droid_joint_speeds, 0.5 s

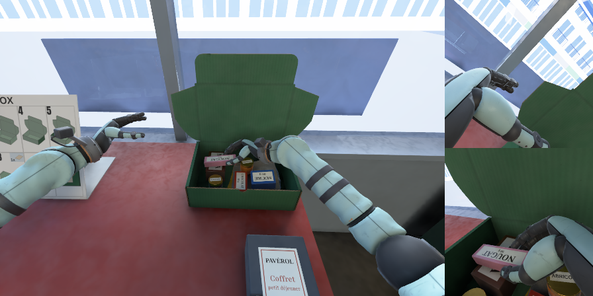R joints 67 28 -32 68 88 -51 53, 686 5 874, -11 82 -56, 99 12 -2, 26, tips 12 17 104, 18 56 105, 3 56 105. L joints 45 66 -24 98 101 -10 66, 653 233 1012, 32 -95 1, -95 -32 0, 81, tips 13 10 103, 17 -90 104, 3 -90 105. Torso joints 157. Base. Head 2 24. Camera 216 4 1281, 79 3 -62, 3 -100 -1

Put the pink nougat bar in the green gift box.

[-0.02, -0.03, 0.00, -0.05, 0.01, 0.03, -0.07, 0.87, 0.002, 0.004, -0.002, 0.000, 0.000, 0.000, 0.000, 0.000, 0.000, 0.00, 0.00, 0.00, 0.00, 0.00, 0.00, 0.00, 0.00, 0.000, 0.000, 0.000, 0.000, 0.000, 0.000, 0.000, 0.000, 0.000, 0.000, 0.000, 0.000, 0.000, 0.00, 0.00]
